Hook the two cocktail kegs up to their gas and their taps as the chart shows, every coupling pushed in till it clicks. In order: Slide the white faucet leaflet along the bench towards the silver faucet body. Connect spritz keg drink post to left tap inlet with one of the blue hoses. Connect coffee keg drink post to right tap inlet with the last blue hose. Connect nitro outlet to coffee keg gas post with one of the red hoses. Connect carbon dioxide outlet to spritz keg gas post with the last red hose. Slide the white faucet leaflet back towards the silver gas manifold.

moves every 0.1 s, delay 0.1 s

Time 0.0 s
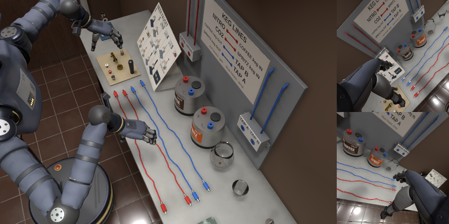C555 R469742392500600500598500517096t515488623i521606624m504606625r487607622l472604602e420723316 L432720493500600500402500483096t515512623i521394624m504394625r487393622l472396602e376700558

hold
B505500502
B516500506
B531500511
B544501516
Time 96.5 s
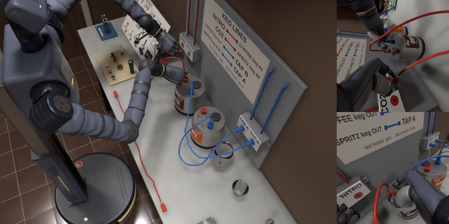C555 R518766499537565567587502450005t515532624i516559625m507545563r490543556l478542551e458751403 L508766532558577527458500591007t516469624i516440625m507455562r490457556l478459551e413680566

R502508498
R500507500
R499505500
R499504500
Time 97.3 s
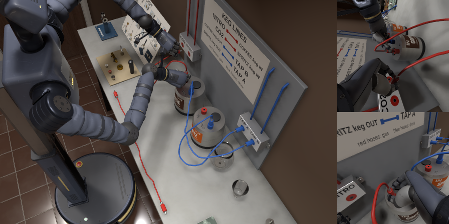C555 R520770498537565567587502450005t516532624i516559625m507545563r490543556l478542551e457752402 L508766532558577527458500591007t516469624i516440625m507455562r490457556l478459551e413680566

hold
hold
R500502500t506535483i507467483
R499504500499500500500t506539480i508464479
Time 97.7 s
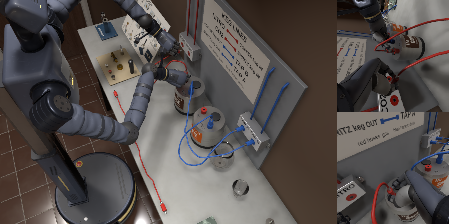C555 R520770498537565567587502450005t516532624i516559625m507545563r490543556l478542551e457752402 L508766532558577527458500591007t516469624i516440625m507455562r490457556l478459551e413680566

R499506500t506541479i508462478
R499509500499500500500
R498512501t505540479
R498513501498500501500i508461477
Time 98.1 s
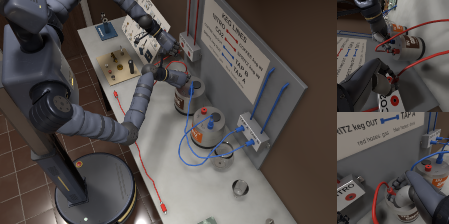C555 R519771498538565566587500450004t517533624i516559625m507545563r490543556l478542551e456752403 L508766532558576527458500591007t516469624i516440625m507455562r490457556l478459551e413680566

R498516500
R499517501498500502500e500501500
R499518501t503538480i508460476e500500501
R499515501
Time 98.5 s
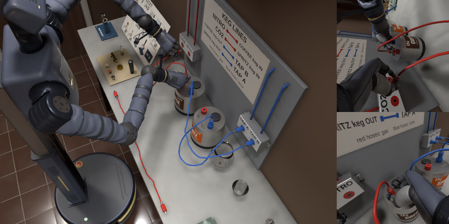C555 R519773498538565566587499450004t518534624i516560626m507545563r490543556l478542551e457752403 L508766532559576527458500591007t516469624i516440625m507455562r490457556l478459551e413680566

hold
R499515501498500503500
hold
hold
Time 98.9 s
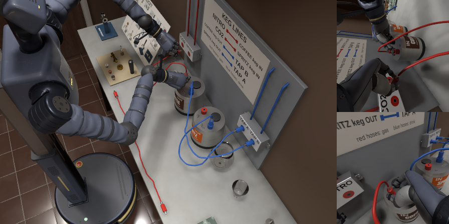C555 R519773498538565565587499450004t518534623i516561626m507545563r490543556l478542551e457752403 L508765532559576527458500591007t516469624i516440625m507455562r490457556l478459551e413680566

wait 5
R499511500499500502500
R500507500500500502500t501528488i505469486
R500504500500500501500t500510497i501489497
R500501500501500501500t501500500i500501500 L502501500499500501500
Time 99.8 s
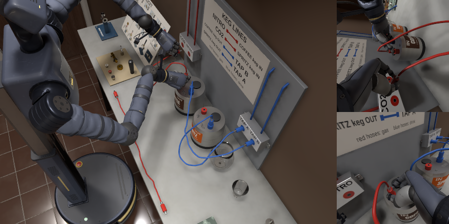C555 R519773498538565566587500450005t517533624i516561626m507545563r490543556l478542551e456752402 L508766532558577527458500591007t516469624i516440625m507455562r490457556l478459551e413680566

Rt501498500i500502500 L504500497499500503500
Rt501497500i500503500 L508500493498500504500
Rt500496500i500503500 L515499487497500507500
R500499499t498490500i499509499m500499505r500498504l501498503 L518499485496500509500
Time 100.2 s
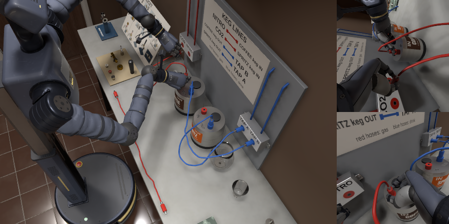C555 R519773498537565566587501450010t518530624i516565626m507545563r490543556l478542551e456752402 L511766529553581524458501591007t516469624i516440625m507455562r490457556l478459551e421675561

R499498495t498492500m500499506l500499503 L517498490497500507500t501487496i502511496e525487478
R496497490t498494500i499505499m500500506r500498507l501498505 L512500497t500488497i501510497
R490493484i500501500m500500506r500500504l500499503 L508500502500500501500t501487496i501511496
R487491481m500500505r500500502 L506500503t501488497i501510497
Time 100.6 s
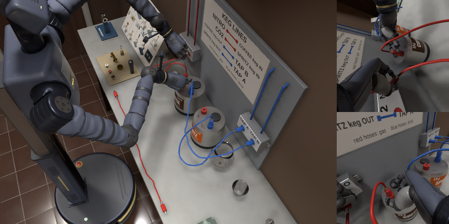C555 R517772494537565566587501450021t516522624i515572625m507544570r490541562l478540556e456754398 L517766527548585522458501591006t515469624i516440625m507455562r490457556l478459551e429672554

R491494487r500500502l500500502 L504499503
Rm500500502 L503500501
Rr500500502 Lt502487496i502512496
Rr500500502l501500502 Lt501485495i502515495
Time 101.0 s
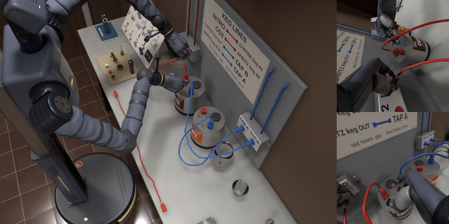C555 R515770490537565566587501450022t516521624i515572625m507544574r490541564l478540558e455755395 L518766527548585522458500591006t516469624i516440625m507455562r490457556l478459551e429672553

L502500501t501482494i503517494
Lt501480493i503519493
Lt501478492i504522491
Lt502475491i505524490
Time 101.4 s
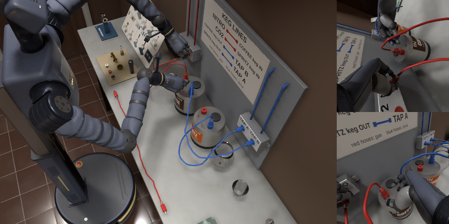C555 R515770491537565566587501450022t516521624i515572625m507544574r490541566l479539560e455755395 L518766527548585522458501591006t516468624i516440625m507455562r490457556l478459551e429672553

Lt503468485i506531484m500500501
Lt504462480i508536479
L502500501t504461480i508537479
L504499503499500501500i508538478e502502499
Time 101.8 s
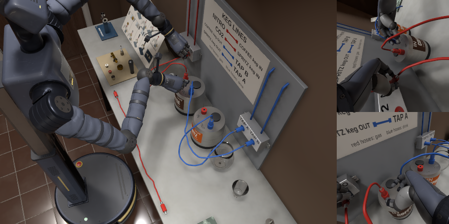C555 R515770491537565566587501450022t516521624i515572625m507544574r490541566l479539560e455755395 L518766528548585522458501591005t516467624i516440625m507455563r490457556l478459551e430672553

L507499506499500502500e503503498
L509499509500499502500e504502497
L509500509500499502500e504502497
L508500508
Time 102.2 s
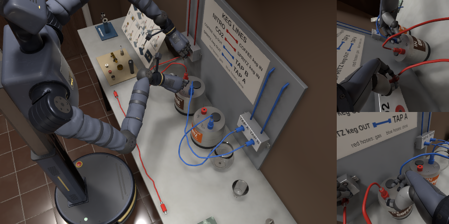C555 R515770490537565566587501450022t516521624i515572625m507544574r490541566l479539560e455755395 L519766529544587520458500591004t516467624i516440625m507455563r490457556l478459551e431673552

L507500508
hold
hold
hold
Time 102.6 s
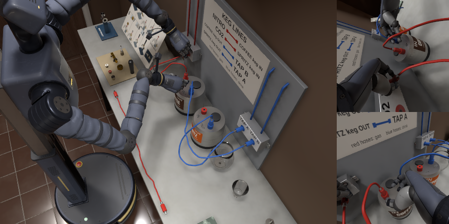C555 R515770490537565566587501450022t516521624i515572625m507544574r490541566l479539560e455755395 L519766529544588520459501591004t517467624i516440625m507455563r490457556l478459551e431673552

L505500505
L504501503
L502501501
L501501499500499500500t502471487i505531485
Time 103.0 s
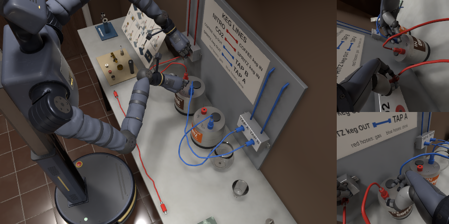C555 R515770491537565566587501450022t516521624i515572625m507544574r490541566l479539560e455755395 L519766528544587520458500591004t516467624i516440625m507455563r490457556l478459551e431672552

Lt501489497i502511497
L501500500t500501500i500499500
Lt500502500i499498500
Lt500503499i499497499
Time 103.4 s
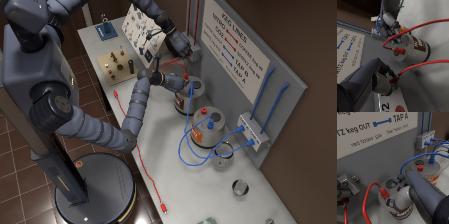C555 R515770491537565566587501450022t516521624i515572625m507544574r490541566l479539560e455755395 L519766528544587520457500590008t516469624i516438626m507455563r490457556l478459551e431672552

Lt500503500i500496500
Lt500506500i500494500m500501505r500502504l500501504
Lt499504501m500500505l500501503
Li499498500m499502508r500502507l500502505
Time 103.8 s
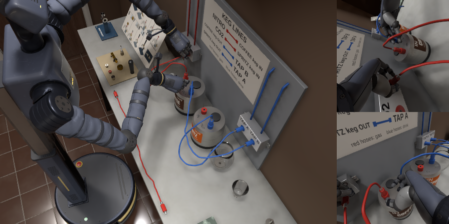C555 R515770491537565566587501450022t516521624i515572625m507544574r490541566l479539560e455755395 L520766528544587520457500590016t516474624i516432626m507455567r490458559l478459553e431672552

Lm499501506r500501504l500501503
L499501499500500499500m500500502r500500504
L498501500502500495500m500500502r500500502l501500502
L497502500504500491500m500500502r500500502
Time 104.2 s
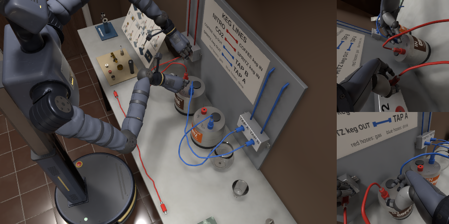C555 R515770491537565566587501450022t516521624i515572625m507544574r490541566l479539560e455755395 L520766528547586522457501590016t515475625i515432626m506456572r490459564l478461557e429673554

L496502500505500489500r500500502
L496501500505500489500l500500502
L498500500503500493500m500500501
Lr500501501
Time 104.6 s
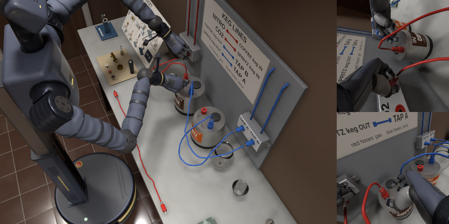C555 R515770491537565566587501450022t516521624i515572625m507544574r490541566l479539560e455755395 L518766529558577527457500590016t515475625i515432626m506457574r490459566l479461559e423680560

hold
hold
Lt500494500i500506500
hold
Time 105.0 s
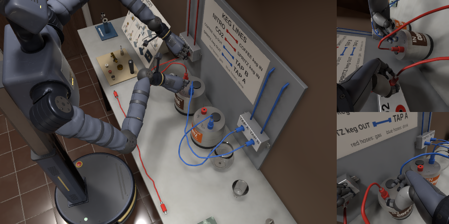C555 R515770491537565566587501450022t516521624i515572625m507544574r490541566l479539560e455755395 L519766528558577527457500590014t515474625i515433626m506457574r490460566l479461559e423680560

Li500506500
Lt500495500i501507500
Lt499496500i500502500
Lt500499500i501504499
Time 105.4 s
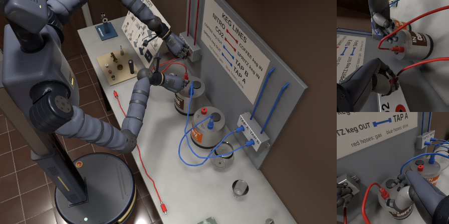C555 R515770491537565566587501450022t516521624i515572625m507544574r490541566l479539560e455755395 L519766528558577527457501591007t515469625i515438627m506457574r490460566l479461559e423680560

Lt501484494i503518493m500500498r500499498l500500499
Lt503470487i506532485m500500497r500500497l500500497
Lt505460479i508540477m500500497r500500497l501500497
Lm500500497r500500497
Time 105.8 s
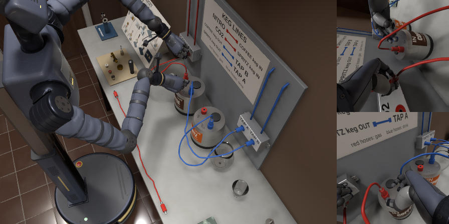C555 R515770491537565566587501450022t516521624i515572625m507544574r490541566l479539560e455755395 L519766528558577527457501591004t515467624i516440626m506456572r490460564l479461557e423680560

Lm500500497r500500497l501499498
Lm500500497r500500497l501499498
Li508540477m500500497r500500497l500500498
Lm500500497r500500497l500500498
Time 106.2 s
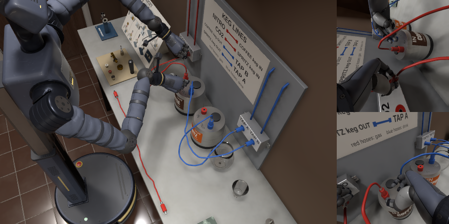C555 R515770491537565566587501450022t516521624i515572625m507544574r490541566l479539560e455755395 L519766528558577527457501591003t515466624i516440626m507456568r490460560l479460554e423680560

hold
L501499501500500501500m500500497r500499498l500499498
L503499503499500503500
L505498505499500503500
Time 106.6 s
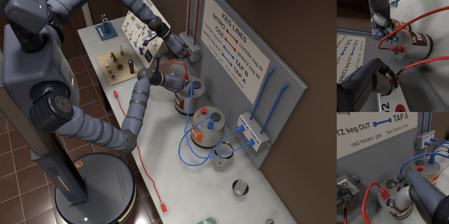C555 R515770491537565566587501450022t516521624i515572625m507544574r490541566l479539560e455755395 L519766529557578526458500591003t516466624i516439626m507456565r491459558l479459552e424679559

L508498508t505463480m500499498r499499499l500499499
L510498511
R501501501 L512499514
L514499515t504464481r500499499
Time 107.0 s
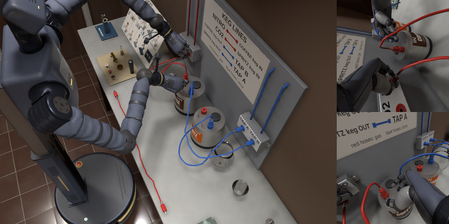C555 R514770490537565566587501450022t516521624i515572625m507544574r490541566l479539560e455755395 L519766529555580524459501591003t517465623i517438626m507455563r490458557l478458551e425679558

L515499516
L514500516
hold
hold
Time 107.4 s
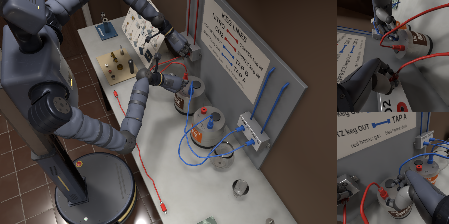C555 R514770490538565566587501450022t516521624i515572625m507544574r490541566l479539560e455755395 L521766530555580524460501592002t519462623i517436626m507455563r490458556l478458551e426679557

hold
hold
L511500513501497498500
hold
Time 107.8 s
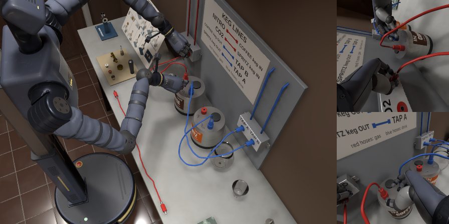C555 R514770490537565566587501450022t516521624i515572625m507544574r490541566l479539560e455755395 L521766530555580524460501592002t520462622i517435626m507455563r490458556l478458551e426679557

hold
hold
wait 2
R500503498 L508500509
R496505492e499502488 L506501505501497500500t501475488i505536484
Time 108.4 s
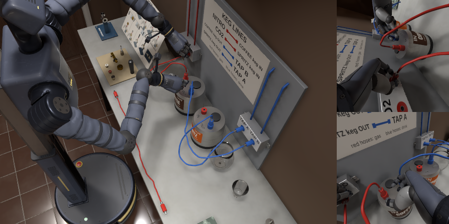C555 R514770490537565567587501450022t516521624i515572625m507544574r490541566l479539560e455755394 L521766530556580524460501591002t519462622i517435626m507455563r490458556l478458551e426679558

R491507484499500500500e497504480 L503501501500498500500t500491497i501513497
R487507477497499500500 L501501498500498500500t501500500i500499500
R485507473494497500500 Lt501501499i501497500
R485507471492496501500 L501501499t501501499i500496500
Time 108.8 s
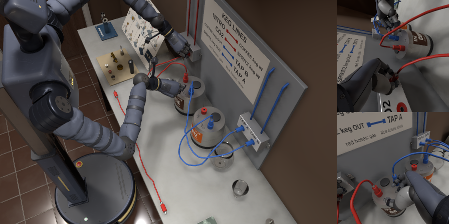C555 R509772482537567565587499451022t516521624i515572625m507544574r490541566l479539560e453757384 L520766530555580525458500591005t519465623i516435627m507455563r490458556l478458551e426678557

R486506471490496501500 Lt500502500i500496500
R487506471489495501500e502496474 Lt498512501i499493499m500501505r500500503l501502502
R489506472489495501500e503494474 L498495499t497515501i499495499m500501506r500501504l501503503
R490506473489495501500e502494476 L497489499t497511501i499498499m500500506r500502507l500502505
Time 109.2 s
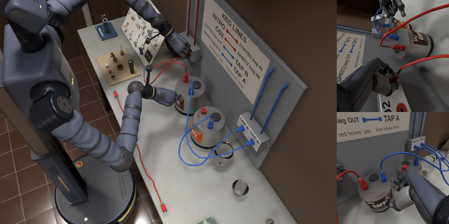C555 R504775468532576556590493458022t516521624i515572625m507544574r490541566l479539560e453756372 L521766529555580525457500590015t518472623i516428626m507456566r490458558l479459552e426677557

R490506474489495501500e501494477 L494481498t497504501m500500506
R491505474489495501500 L490477496m500500505r500501505l500501503
R492505474489495501500 L486482493t499499500r500500502l501500502
R492505474489495501500 L480490490t500499500m500500502r500500502
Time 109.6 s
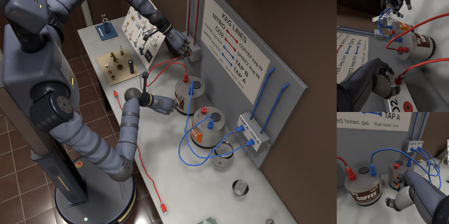C555 R500778456527585545593488466022t516521624i515572625m507544574r490541566l479539560e453753362 L517758528555580525457501590023t515479625i516427625m507456573r490460565l478461557e422669558

R493506475489495501500 L470493486500496500500l500500502
R493506476489495501500 L462493482500492500500
R493505475489495501500e502490481 L464495481500487500500l500500501
R493505475489496501500e503489481 L471498483501483500500e491502506
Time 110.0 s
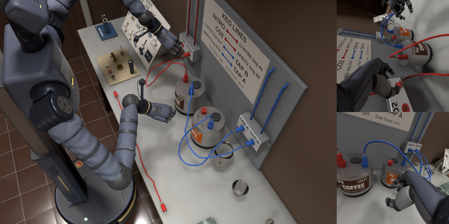C555 R496781445523592532596484476022t516521624i515572625m507544574r490541566l479539560e454750354 L504755521553580530450501587022t515478624i516427625m507456574r490460566l478461559e415665561

R495506475490496501500 L478500485501481500500e496514507
R496506475489495501500 L482502488501481501500e500521506
R496506476489495501500 L485503490501481501500e504524504
R495506476489495501500 L486503491501481500500e509526500
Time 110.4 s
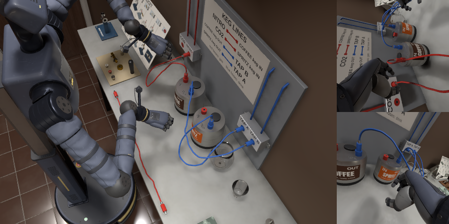C555 R494784433521596518597482486022t516521624i515572625m507544574r490541566l479539560e454745346 L494755516542579544428500569022t515478624i516427625m507456574r490460566l479461559e415673564

R495506475489495501500 L487504492501481499500e511527499
R495506475489495501500 L488505492501481499500e517522493
R496506474489495501500 L489506492501480500500e523516487
R497506474489495501500 L491506492501480500500e526511483
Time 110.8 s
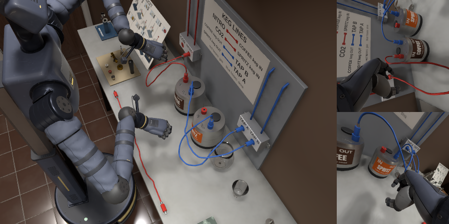C555 R492786422519598504598481496022t516521624i515572625m507544574r490541566l479539560e453740338 L488757513528579555411500545022t515478624i516427625m507456574r490460566l479461559e421682561

R497507474490495501500 L491507492501481500500
R497507474489495501500 L491508494501481500500
R496507473489495501500 L491508495501481500500
R496506473489495501500 L490509495501481500500
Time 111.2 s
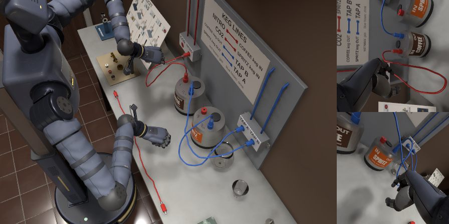C555 R491789409518598489598482507022t516521624i515572625m507544574r490541566l479539560e451735331 L483760510510578561402499518022t515478624i516427625m507456574r490460566l479461559e432688554

R497507473489496501500 L490511494501481500500e521511479
R498507472489496501500 L490512494501481500500e521509476
R498508471489495501500 L488513495501481500500
R498508470490495501500 L486515496501480500500
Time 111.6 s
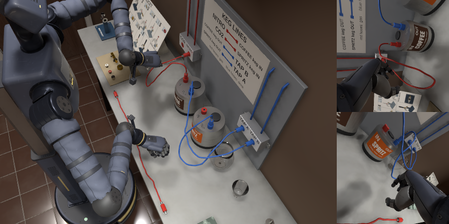C555 R490792397519595474598485517022t516521624i515572625m507544574r490541566l479539560e449729325 L478765507493578562401499489022t515478624i516427625m507456574r490460566l479461559e440694545

R498508470490495501500 L483519496501480500500e512520481
R498508469489495500500 L479523496501482500500e513513479
R499508468489495500500 L471528495501489500500e511509482
R500509468490496501500 L463533496e505516487
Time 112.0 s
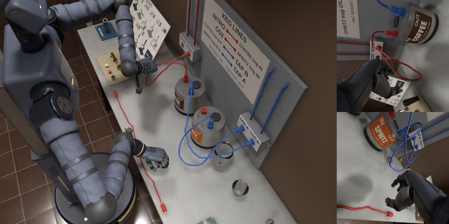C555 R489796383521590461596489526022t516521624i515572625m507544574r490541566l479539560e445723319 L469774505476577559407500462022t515478624i516427625m507456574r490460566l479461559e445700537

R500508468490496501500 L457536497500499501500e499525493
R500508468491496501500 L456535499e495530496
R501508468491496501500 L455533501500500500500e492532497
R502508468492496500500 L454531501e490533497
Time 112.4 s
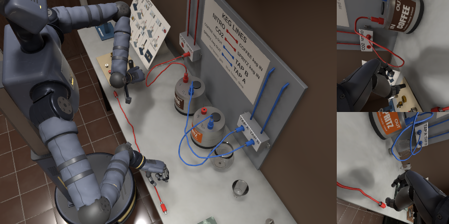C555 R490799368522583450594495533022t516521624i515572625m507544574r490541566l479539560e442717315 L451789504475577559408500460022t515478624i516427625m507456574r490460566l479461559e443713535

R502508468492496500500 L453529501e490531495
R502508469493497501500 L455527501e494526491
R502506476496498501500 L464520501e498517489
R502504484497499500500 L476512501e500510491
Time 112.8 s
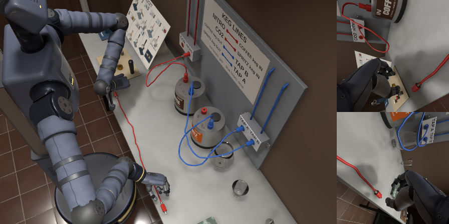C555 R491803354525578442592500538022t516521624i515572625m507544574r490541566l479539560e440712312 L431801504475577559408500461022t515478624i516427625m507456574r490460566l479461559e440724531

R501502492 L489506500
L497502500
hold
hold
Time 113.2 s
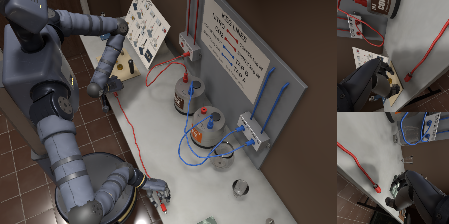C555 R492803351525576440592500539022t516521624i515572625m507544574r490541566l479539560e440712312 L427804504475577559408500461022t515478624i516427625m507456574r490460566l479461559e440725530

R500505501t499503500i499497500 L500505500t500497500i500503500
R501512501t500505499i500495499 L499512500t500494499i500505499
R501519500t500502500i500498500 L499518499t500498500i500502500
R501522500t500505499i501494499l500500499 L500522499t500493499i500507499m500500499r500500499
